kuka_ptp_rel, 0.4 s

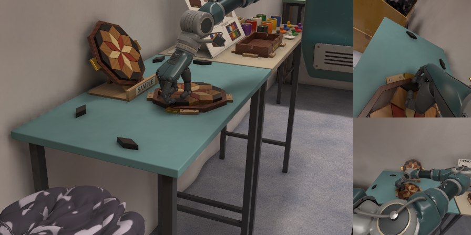R joints 90 50 -110 116 82 -40 1, 451 -60 19, -5 -7 -100, 40 91 -8, 12, tips 18 27 107, 18 64 108, 7 45 63, -10 42 56, -22 42 51. Torso joints 651. Base. Camera -24 1041 479, 37 -85 -39, -92 -40 1

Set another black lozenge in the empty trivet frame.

PTP_REL {A1 0.79, A2 -2.22, A3 -0.28, A4 -0.85, A5 0.10, A6 -3.36, A7 1.71}
GRIP(0.0)
